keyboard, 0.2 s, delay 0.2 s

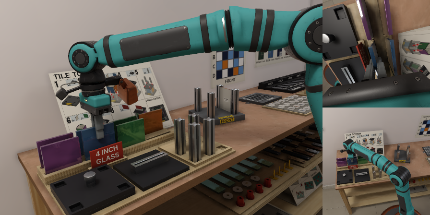R -199 270 717, 0 100 0, -61 0 79, 8. Base. Camera 371, -1 27 96, 100 5 0

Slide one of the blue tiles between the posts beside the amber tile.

> a2 r42 w5 q5 x8
